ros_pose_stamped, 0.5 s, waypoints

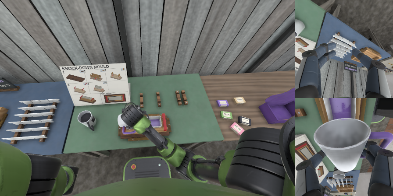R 383 89 991, 0 18 -98, -100 -1 0, 77, tips 0 -47 145, 12 47 147, -12 47 147. L 162 666 1158, 33 17 -93, -47 88 0, 39, tips 0 29 145, 12 -28 147, -12 -27 147. Base. Camera 100 -2 1704, 51 -4 -86, -7 -100 0
right_pose: {position: {x: 0.3829, y: 0.0892, z: 0.9909}, orientation: {x: -0.706, y: 0.702, z: 0.062, w: 0.064}}
right_gripper: {position: 0.0765}
right_thumb: {thumb_x: 0.0000, thumb_y: -0.0466, thumb_z: 0.1451}
right_index: {index_x: 0.0115, index_y: 0.0472, index_z: 0.1467}
right_middle: {middle_x: -0.0115, middle_y: 0.0470, middle_z: 0.1467}
left_pose: {position: {x: 0.1618, y: 0.6662, z: 1.1577}, orientation: {x: -0.239, y: 0.952, z: 0.045, w: 0.187}}
left_gripper: {position: 0.0394}
left_thumb: {thumb_x: 0.0000, thumb_y: 0.0289, thumb_z: 0.1453}
left_index: {index_x: 0.0115, index_y: -0.0277, index_z: 0.1466}
left_middle: {middle_x: -0.0115, middle_y: -0.0275, middle_z: 0.1467}
base: {forward: 0.0000, left: 0.0000, turn_left: 0.000}

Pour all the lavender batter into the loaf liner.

right_pose: {position: {x: 0.3840, y: 0.0638, z: 1.0069}, orientation: {x: -0.692, y: 0.710, z: -0.083, w: -0.098}}
right_gripper: {position: 0.0618}
right_thumb: {thumb_x: 0.0000, thumb_y: -0.0256, thumb_z: 0.1426}
right_index: {index_x: 0.0115, index_y: 0.0292, index_z: 0.1457}
right_middle: {middle_x: -0.0115, middle_y: 0.0300, middle_z: 0.1458}
left_pose: {position: {x: 0.1616, y: 0.6661, z: 1.1577}, orientation: {x: -0.239, y: 0.952, z: 0.045, w: 0.187}}
left_gripper: {position: 0.0401}
left_thumb: {thumb_x: 0.0000, thumb_y: 0.0292, thumb_z: 0.1453}
left_index: {index_x: 0.0115, index_y: -0.0281, index_z: 0.1462}
left_middle: {middle_x: -0.0115, middle_y: -0.0277, middle_z: 0.1468}
base: {forward: -0.0001, left: 0.0000, turn_left: 0.000}
